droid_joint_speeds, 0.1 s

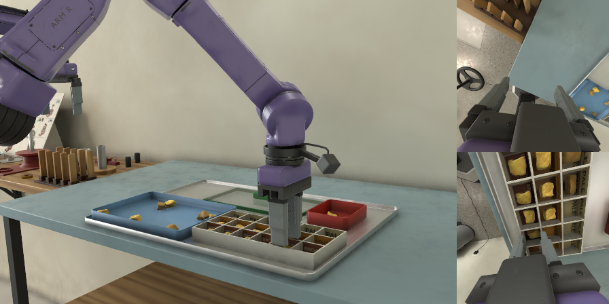R joints 158 33 -57 100 16 -48 -125, 272 -644 47, 0 0 -100, 95 -30 0, 32. L joints 136 -9 28 56 16 -97 57, 586 38 230, 0 0 -100, 0 -100 0, 94. Torso joints 684. Base. Camera -494 -815 327, 93 33 -17, 33 -94 -3

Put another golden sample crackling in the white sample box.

[0.01, -0.04, -0.01, 0.03, 0.02, -0.02, 0.05, 0.65, 0.00, 0.00, 0.00, 0.00, 0.00, 0.00, 0.00, 0.00, 0.000, 0.000, 0.000, 0.00]
